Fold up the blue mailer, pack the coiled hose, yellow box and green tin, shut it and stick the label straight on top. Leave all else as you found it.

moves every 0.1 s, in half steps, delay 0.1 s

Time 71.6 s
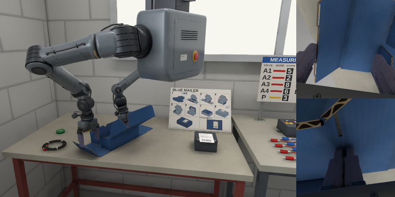C516 R471652586528594480558500582007e507539609 L421639519502600503560496580091e396523465

L474558460
L486560469
L495548484
L506524502
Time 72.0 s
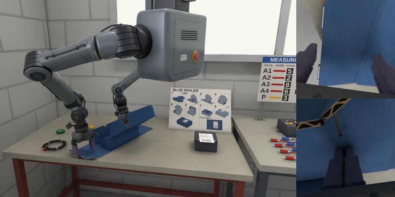C516 R471652586528594480558500582007e507539609 L416651513503600504561495579090e397528459

L511500515
L511480519
L509466517
L512460525
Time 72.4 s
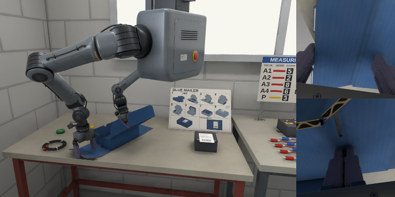C516 R471652586528594480558500582007e507539609 L417649516503600504560495580091e397530461

L516464529500500500460e496480524
L518474531498500502460
L516482527494500506460
L511490515496500504460
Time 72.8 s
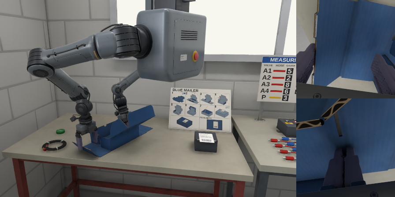C516 R471652586528594480558500582007e507539609 L419642521501600501560498580082e397526466

L506500502500500500460
L501506492500500500460
L499506488500500500460
L501506492500500498466
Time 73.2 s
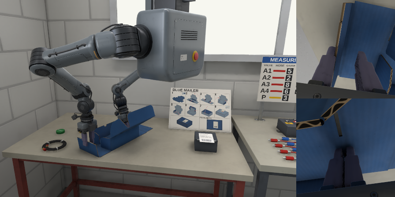C516 R471652586528594480558500582007e507539609 L420641523500600500560500580034e397525469

hold
L504508496
hold
hold
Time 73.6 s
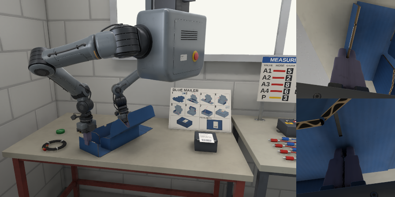C516 R471652586528594480558500582007e507539609 L419641522500600500560500580003e397525468

hold
L508482504
L511454513502502500500
L521440523
L528440534
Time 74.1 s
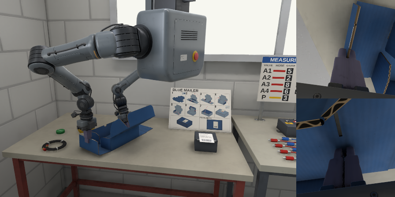C516 R471652586528594480558500582007e507539609 L419636522499600499560501580002e396523469

L537448544504500498500
L543460553e505480540
L547476557
L543488551506500496526
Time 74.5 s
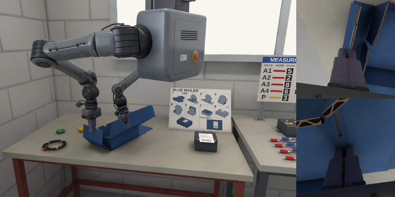C516 R471652586528594481558500582007e507539609 L425624530498600497560503580004e397517476

L528498534
hold
hold
L504506496
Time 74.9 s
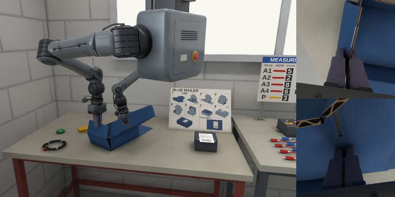C516 R471652586527594480558500582007e507539609 L430622537499600499560502580017e399517483

hold
L502496494
L491478481
L478458465502500498500
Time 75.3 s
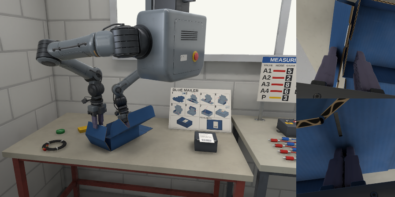C516 R471652586527594480558500582007e507539609 L430622537500600500561500580030e398517482

L463460444508502493500
L452476429515502487503
L456494433517500485500
L467504448515500487506
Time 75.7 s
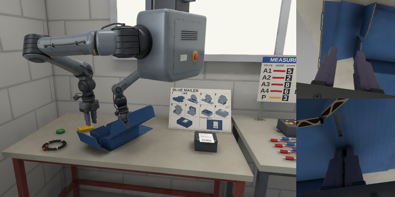C516 R471652586527594480558500582007e507539610 L422614527505600507561492579030e394512461

L471508454513500491500e507498418
L473512454511500491513
L475520458513500491500
L476530462513500491507
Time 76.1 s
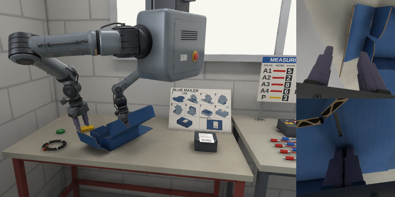C516 R471652586527594480558500582007e507539609 L414615517513598517560479577043e395511440

L478534463513500491500
L480538467513498489518
L491556479519498483500
L506572498525500480500
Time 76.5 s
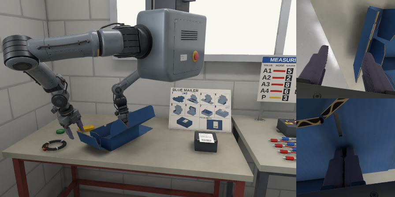C516 R471652586527594480558500582007e507539609 L409622509520594527557466575063e398515429

L532560532527500480500
L554540564529500480500
L560528570527500480500e500544536
L558520566525500480500e502542536
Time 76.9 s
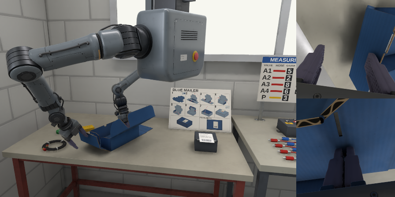C516 R471652586527594480558500582007e507539609 L413634514533584543551446567068e400525430

L552514559521500483500e504540532
L547510551515500489496e504534528
L541504543504500496500e500520530
L538498538494500504490
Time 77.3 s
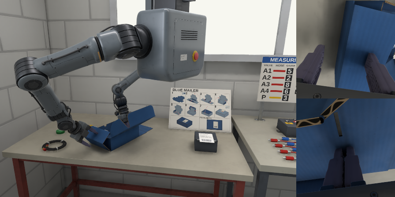C516 R471652586527594480558500582007e507539609 L425637531544569558542428555068e400533438

L536496536485500511500
L536494536481500515495
L532494532479500515500
L528498526477500517500
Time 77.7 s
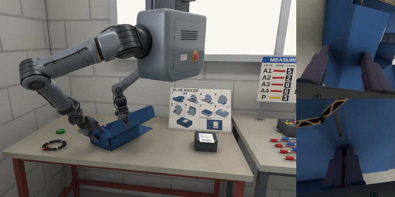C516 R471652586527594480558500582007e507539609 L432636540539576552546435561053e399534446

L517508513475500518500
L512516507473502520500
L510522503473502520500
L510528503473500520500
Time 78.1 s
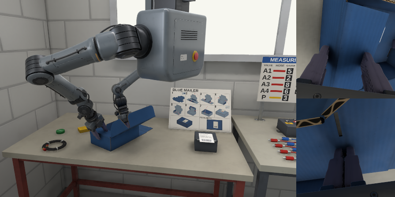C516 R471652586527594481558500582007e507539609 L435637543528588537553453570054e398531460

L508532501473500520500e516502589
L508532499471500520492
L506530496471500520500
L506522496473500520482
